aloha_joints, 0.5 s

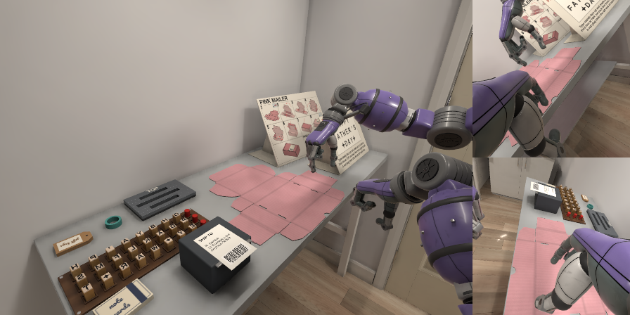R joints 75 13 -34 65 65 -89 -37, 560 -43 126, -21 0 -98, 34 94 -7, 39, tips 15 10 124, 16 84 125, 6 44 74, -10 40 66. L joints 28 29 -39 135 7 -78 28, 382 48 78, 12 -5 -99, -91 40 -14, 27, tips 17 -18 107, 16 -76 107, 6 -44 74, -10 -40 66. Torso joints 461. Base. Camera 240 632 449, 67 -63 -39, -69 -73 1
[0.482, 0.497, -0.676, 2.356, 0.120, -1.357, 0.487, 0.28, 0.017, -0.018, 0.107, 0.016, -0.076, 0.107, 0.006, -0.044, 0.074, -0.010, -0.040, 0.066, 1.313, 0.229, -0.588, 1.142, 1.142, -1.552, -0.654, 0.41, 0.015, 0.010, 0.124, 0.016, 0.084, 0.125, 0.006, 0.044, 0.074, -0.010, 0.040, 0.066, 0.461, 0.000, 0.000, 0.000]

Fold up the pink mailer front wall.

[0.477, 0.500, -0.677, 2.365, 0.116, -1.358, 0.489, 0.28, 0.017, -0.018, 0.107, 0.016, -0.076, 0.108, 0.006, -0.043, 0.075, -0.010, -0.040, 0.066, 1.307, 0.235, -0.587, 1.163, 1.142, -1.556, -0.644, 0.41, 0.015, 0.010, 0.124, 0.016, 0.084, 0.125, 0.006, 0.044, 0.074, -0.010, 0.040, 0.067, 0.461, 0.071, 0.004, 0.046]
